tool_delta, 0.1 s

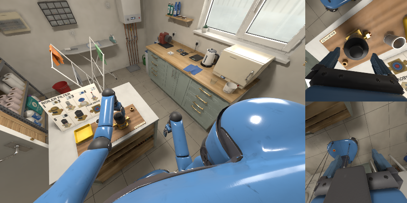R 144 772 337, 0 100 0, 91 0 42, 94. L -281 688 458, 0 100 0, -99 0 14, 94. Base. Camera 874, 0 76 65, 100 0 0

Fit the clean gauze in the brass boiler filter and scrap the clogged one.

L500500501500500500500 B500500500
